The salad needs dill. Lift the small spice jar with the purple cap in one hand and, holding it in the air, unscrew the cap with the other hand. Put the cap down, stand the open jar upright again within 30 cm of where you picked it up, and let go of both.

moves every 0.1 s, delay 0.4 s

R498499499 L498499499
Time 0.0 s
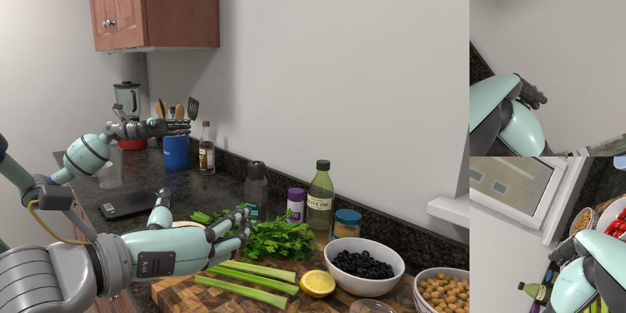C516 R485547352520493598596520481096t515488623i521606624m504606625r487607622e389603310 L447547505570483431429488431096t515512623i521394624m504394625r487393622e331600495

hold
Ri501500500r500489501 L499499499
Ri502500500m501500500r500458494
Ri502500500m502500500r502437467
Rm502500500r503449447
Rr502477457
Rr501496479
Rr500499493
R499500499i501498501r500500495
R502500505497498498500t500504501i501493501m500496500
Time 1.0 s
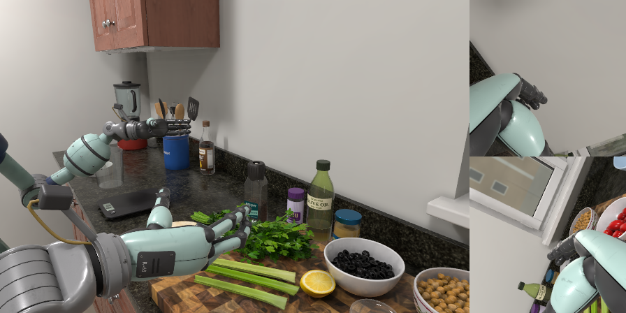C516 R485547352520493598596520481096t515488623i523605624m506606625r489543591e389603310 L447547505570483431429488431096t515512623i521394624m504394625r487393622e331600495

R507499515491496494500t500507501i500490501m500493500r500501498
R512499527485493490500t500510501i500489500m500490500
R517499539480491487500t500510501i500490500m500489500
R520498547475489484500t500510500i500490500m500489500
R522498552472487482500t500511500i500495500m500489500
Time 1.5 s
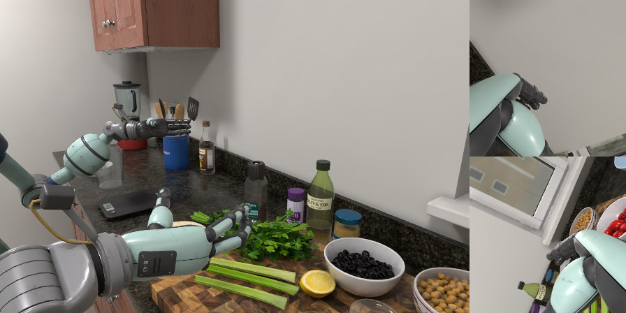C516 R486547353519495598597519482096t515489623i524603625m506606625r490540567e390602310 L447547505570483431429488431096t515512623i521394624m504394625r487393622e331600495

R522498555471487481500t500510500i500496500m500494500
R522498556471487481500t500504500i500496500m500495500
R520498552474488482500t500504500m500496500
R517499545477490484500t500510499i500495500m500494499r500500499e555458510
R514499541479491486500t499500500i500499500m500499500r501500500e550464519
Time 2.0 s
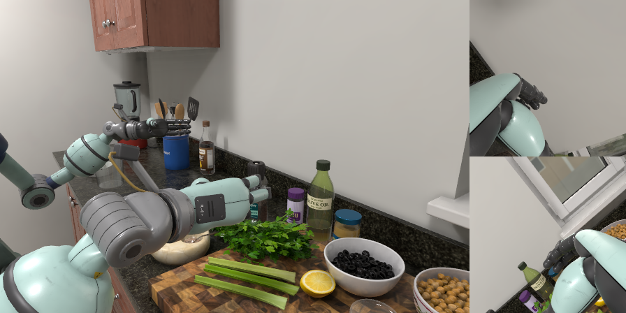C516 R495548375504530595599489500068t515504624i524586626m506589625r490540566e410593304 L447547505570483431429488431096t515512623i521394624m504394625r487393622e331600495

R513499538480491487500t500499500m501500500r500500501e546473531
R514499537480492487500r500500501e542490550
R514499540480491486500e539502566
R514499548478489485500e538496572
R516500555475488484500m499500500e537483572
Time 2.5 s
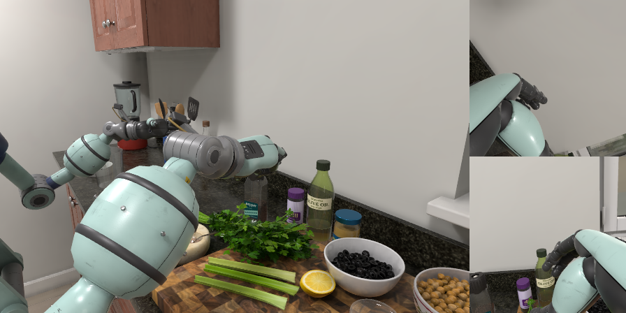C516 R506550402501570572588466532051t515515624i524581626m506581625r490540565e438571304 L447547505570483431429488431096t515512623i521394624m504394625r487393622e331600495

R520503556474488486500
R523509554476489490500
R524512548481492497500
R524515540485494502500
R522516532489496505500
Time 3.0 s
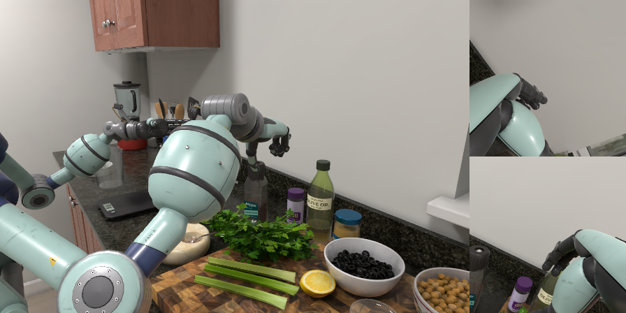C516 R515552424512591539570464562056t515511624i524582626m507582625r490540566e457565331 L447547505570483431429488431096t515512623i521394624m504394625r487393622e331600495

R519516525492498507500
R515515519494500508500
R510513515496500507500
R506510511497500506500
R501506505
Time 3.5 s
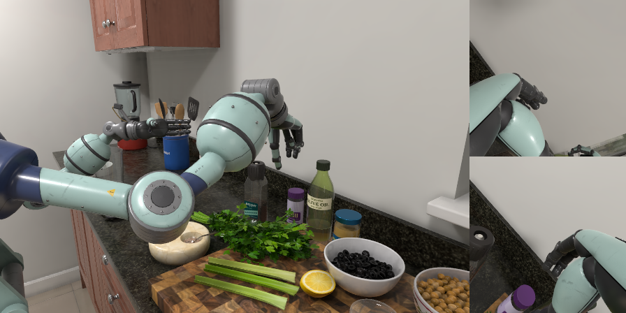C516 R529559447512599508558487581056t515511624i524582626m506582625r490540566e465551363 L447547505570483431429488431096t515512623i521394624m504394625r487393622e331600495

R497501500500500501500
hold
hold
hold
hold
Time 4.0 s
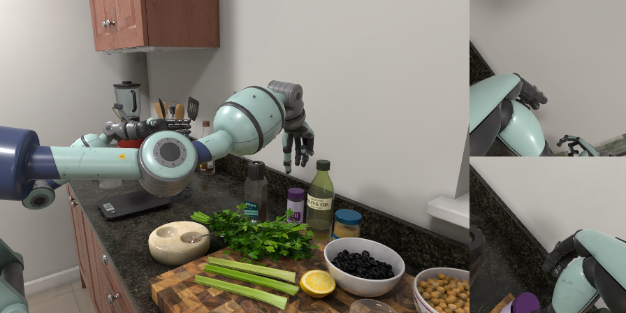C516 R536566454500600500558500582056t515511624i524582626m506582625r490540566e464540379 L447547505570483431429488431096t515512623i521394624m504394625r487393622e331600495

hold
R495498498
hold
hold
hold
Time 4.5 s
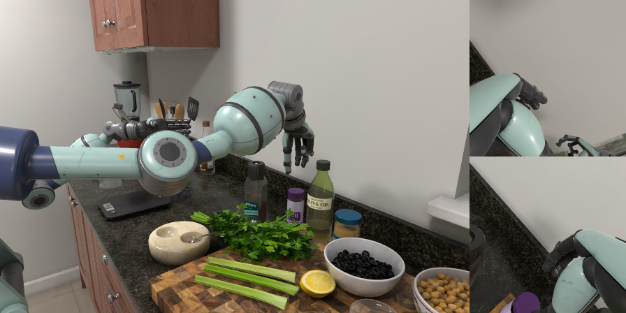C516 R536566454500600500558501582056t515511624i524582626m506582625r490540566e464540379 L447547505570483431429488431096t515512623i521394624m504394625r487393622e331600495

R497507496t500502500i500499500
R499516495t500507500i500497500m500497500r500500499
R499524495t500501500i500499500m500499500
R498527495t500505500i500497500m500497500
R497525496t500498500i500501500m501500500
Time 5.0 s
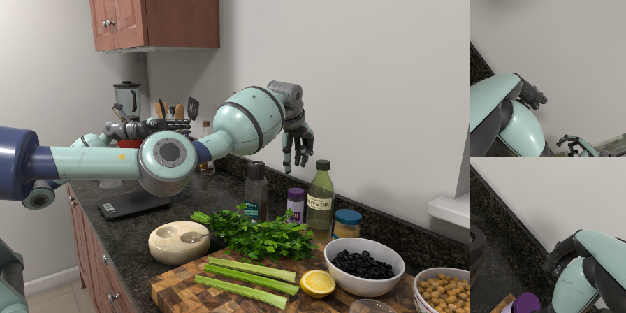C516 R536566454500600500558500582056t515511624i524582626m506582625r490540566e464540379 L447547505570483431429488431096t515512623i521394624m504394625r487393622e331600495

R497520497i500501500r500500501
R496514498i500501500
R495510498
hold
R496500497
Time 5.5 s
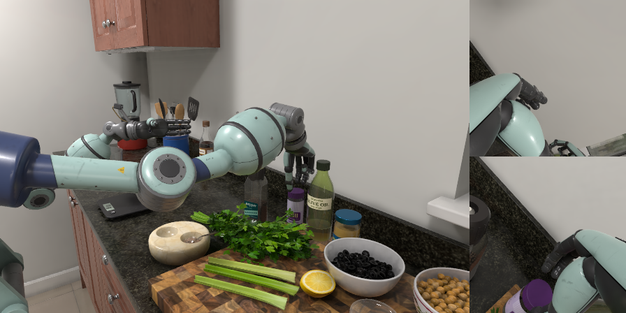C516 R537579453500600500558501582050t515515624i524580626m506580625r490540566e463547378 L447547505570483431429488431096t515512623i521394624m504394625r487393622e331601495

hold
hold
Rt500502500i500498500m500498500
Rt500505500i500495500m500495500
Rt500505500i500495500
Rt500505500i500495500m500495500
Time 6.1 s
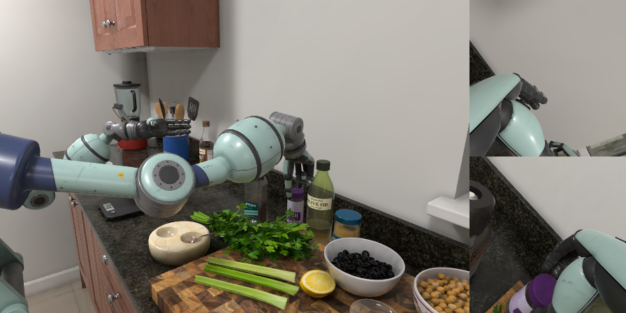C516 R537583453500600500558500582052t515513624i524581626m507581625r490540566e463549377 L447547505570483431429488431096t515512623i521394624m504394625r487393622e331600495

Rt500504500i500494500m500495500
Rt500504500i500495500m500495500
Rt500504500i500494500m500498500
R496499498t500507499i500496499m499497499r500500499
Rt502525493i499488497m499489496r500500497
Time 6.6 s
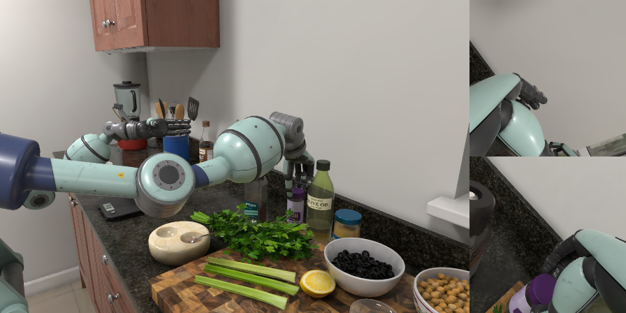C516 R537583453500600500558500582041t515519625i524575626m507575625r490540566e463549377 L447547505570483431429488431096t515512623i521394624m504394625r487393622e331600495

Rt503534488i498484495m499484494
R496496498t503532490r500500497 L498499498
R495487498t503532489i498483495m500483494r500500497 L497500495502500500500
R493476498r500500497 L496501492503500500500
R489464497501503499500r500500497 L494502488504500500500
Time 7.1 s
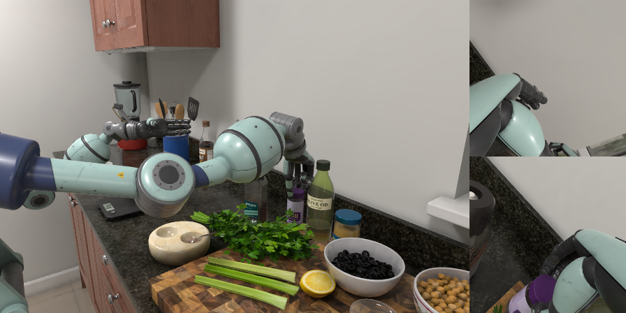C516 R537583453500600500558500582034t515522624i524570625m506572625r490540565e463549378 L447547505570483431429488431096t515512623i521394624m504394625r487393622e331600495

R484457495502506498500r500500497 L493502485506500499500
R480461493504511497500t503533488i497482495m499482494 L494502485506500499500
R476470491505515497500t504538486i496480494m499479493r500501497 L495502486505500500500
R474476490505516497500t505543481i496477492m499477491e500507488 L495502488505500500500
R469477489506519496500e500507488 L495502487505500500500
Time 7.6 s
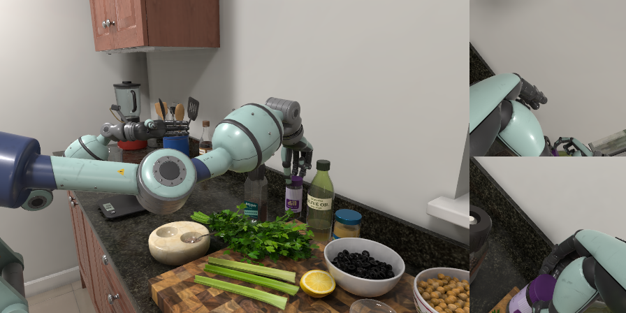C516 R535572453501600500560499580033t515523624i525570625m507572625r490540560e463547376 L445548501570487430429491430096t515512623i521394624m504394625r487393622e329601494

R462477488508524495500r500501499 L494503485506500500500
R455478489508526496500 L493503483506501499500
R448480492508527499500 L493503483507500499500
R443484498507526502500 L493504482507500500500
R442489505505523505500 L493505481507500500500
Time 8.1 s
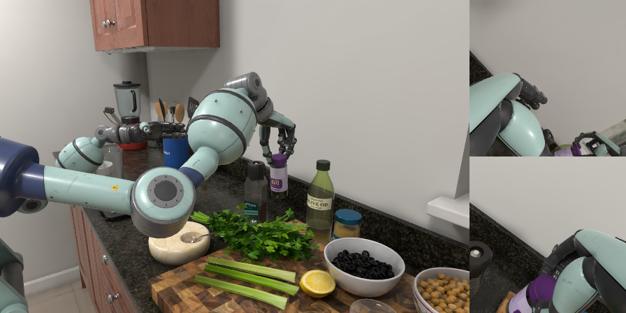C516 R521557448510599509581487557032t515523624i525569625m506572625r490541557e465552365 L443550494570494429429499430096t515512623i521394624m504394625r487393622e326603492

R445491509504518507500e501484526 L493504483507500500500
R455494509503514507500e511458505 L494503486506500500500
R464495506503511506500e514444493 L495502487505501500500
R467496504503510506500e509445497 L496501487505501499500
R460496506503512508500e504444506 L495503486505500499500
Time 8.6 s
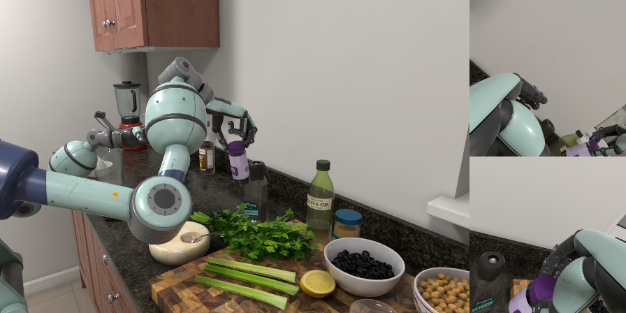C516 R494549447514598517598483513032t515523624i525569625m506572625r490542556e462557369 L440553485570502429429508430096t515512623i521394624m504394625r487393622e323605489

R449494509504515509500e498438514 L493503483506500500500
R445494510505516509500e492444522 L492504482507500500500
R445495509505516509500e488456526 L492504483507500500500
R452494508504515509500e487466526 L494503484506500500500
R460496506503512507500e487473522 L495502486505500500500
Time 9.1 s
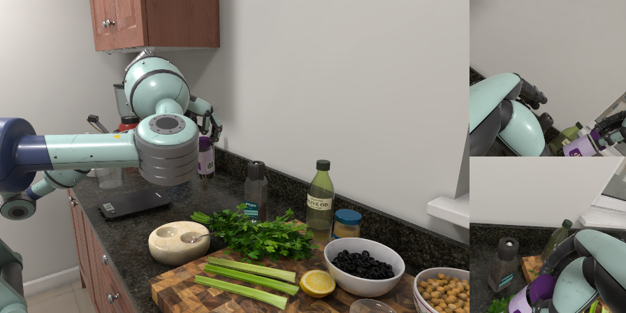C516 R473547451507598520599495489032t515523624i525569625m506572625r490542556e467530369 L438555478570509429429516432096t515512623i521394624m504394625r487393622e320606486

R469497505502509506500e488477517 L496502489504501499500
R476498504502507504500e491484512 L497502491503501500500
R485497502502504503500e495492507 L498500495502500500500
Rt504539484i496479493m499479491r500501499
Rt503531489i497483495m500483494
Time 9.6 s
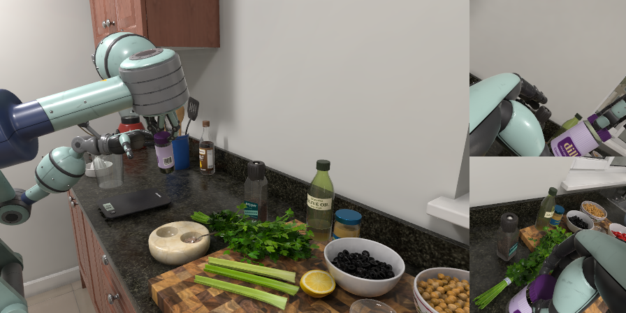C516 R448545455501597526593509463032t515523624i525569625m506572625r490542556e461506379 L435557471570517431429523434096t515512623i521394624m504394625r487393622e319608483

hold
Ri498483495m500483494
R498499500
R497499500 L498499499
L497499498
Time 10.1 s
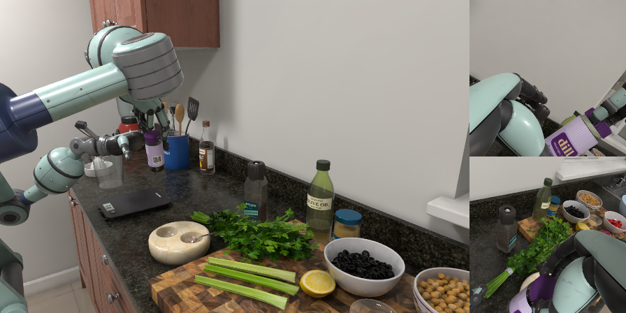C516 R443545456499596528590513459033t515523624i524569625m506572625r490543555e458500382 L435558469570518431429525434096t515512623i521394624m504394625r487393622e318608482

hold
L498499498
hold
hold
L505501492501500500500t500498501i500502501m500502500r500503500
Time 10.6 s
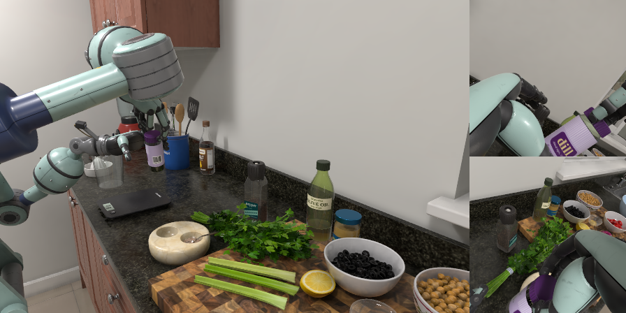C516 R443545456499596528590513459033t516523624i524569625m506572625r490543555e458500382 L434558469570518431429525434096t515512623i521394624m504394625r487393622e318608482

L512503485502500500500t500495501i500505501m500506500r500506500
L518506478502500500500t500491501i500509501m500509500r500509500
L522507475t500490501i500510500m500511500r500510500
L522506475501500500500t500489500i500510500m500511500r500510500e526499495
L520506477t500489500i500510500m500511500r500511500e522495508
L517505481t500489500i500510500m500511500r500511500e519494511
